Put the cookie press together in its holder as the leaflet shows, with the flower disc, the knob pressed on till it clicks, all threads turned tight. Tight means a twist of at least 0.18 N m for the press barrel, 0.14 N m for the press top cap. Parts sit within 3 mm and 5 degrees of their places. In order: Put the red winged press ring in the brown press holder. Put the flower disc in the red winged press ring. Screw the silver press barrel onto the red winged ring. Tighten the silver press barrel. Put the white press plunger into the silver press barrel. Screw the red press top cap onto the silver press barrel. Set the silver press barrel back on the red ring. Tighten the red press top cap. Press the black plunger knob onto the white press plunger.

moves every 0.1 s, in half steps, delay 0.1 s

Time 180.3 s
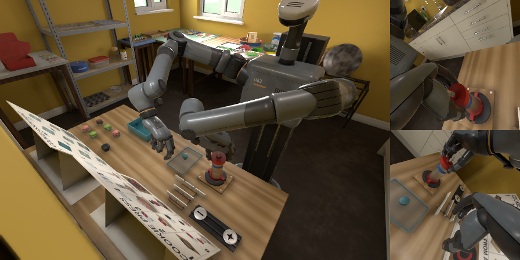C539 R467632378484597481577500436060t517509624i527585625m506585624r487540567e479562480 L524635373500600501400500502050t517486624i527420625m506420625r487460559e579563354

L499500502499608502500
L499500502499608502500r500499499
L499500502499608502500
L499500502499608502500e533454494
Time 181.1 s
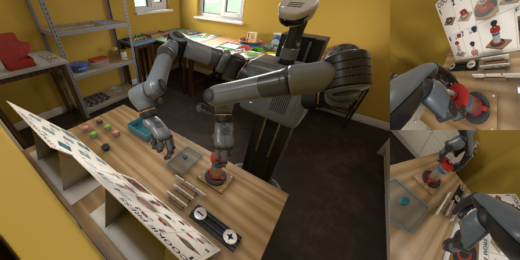C539 R467632378484597481577500436060t517509624i527585625m506585624r487540567e479562480 L524636373500600500505500600050t517486624i527420625m506420625r487458557e588546355

L503500499499606502500
L503502499499606502500
L503502499502606501500
L503502499503604499500e587524458
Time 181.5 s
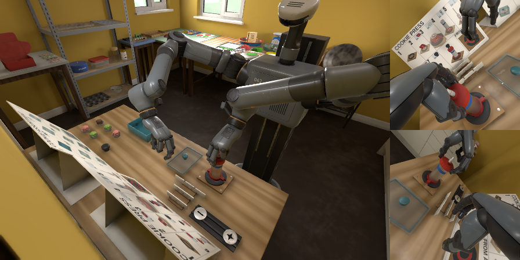C539 R467632378484597481577500436060t517509624i527585625m506585624r487540567e479562480 L524636373500600499576500565050t517486624i527420625m506420625r487458557e605543346

L501502498501592498500
L501502498502580501500
L499500497502558501500
hold
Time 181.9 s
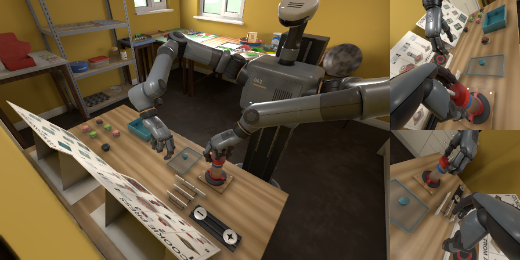C539 R467632378484597481577500436060t517509624i527585625m506585624r487540567e479562480 L525636373500600499600500506050t517486624i527420625m506420625r487458557e620549339

L499500497503506499500
hold
hold
hold
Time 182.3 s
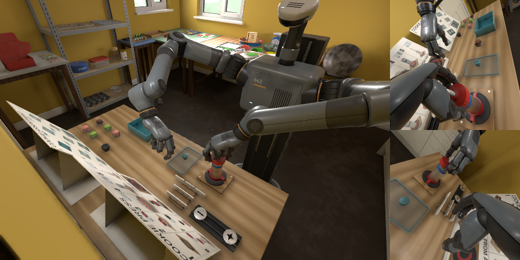C539 R467632378484597481577500436060t517509624i527585625m506585624r487540567e479562480 L525636373500600500600500499050t517486624i527420625m506420625r487458557e622552337

Lt501490499i500505500m500506499
Lt500501500i500501500m500501500
Li500499500m500499500
L502500501500496500500t500501500i500498500m500498500
L502500501500474500500t500501500i500498500m500497500
L501500503501446498500t500502500i500497500m500497500
